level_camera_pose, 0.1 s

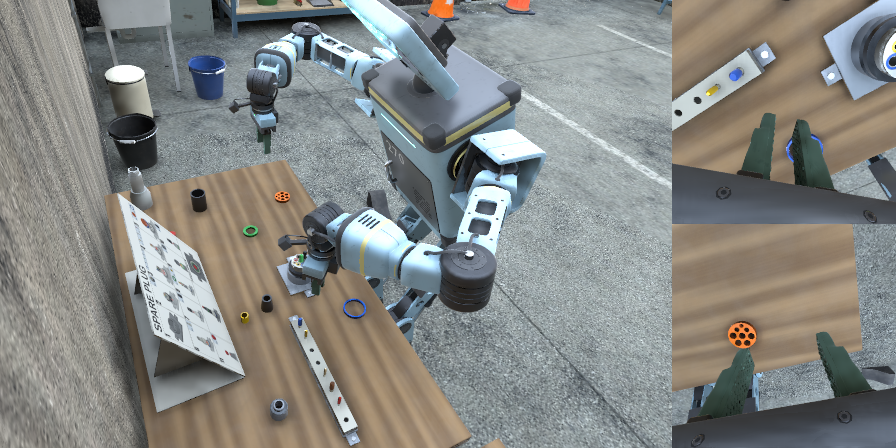R -165 787 1221, 0 100 0, -42 0 91, 58. L 27 838 694, -1 100 0, 33 0 95, 17. Base. Camera 954, 6 67 74, 100 -8 0
R459697555500600500458500591058 L507709423499600500533500595017 B500500500

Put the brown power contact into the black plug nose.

L509711410499600500533500595021
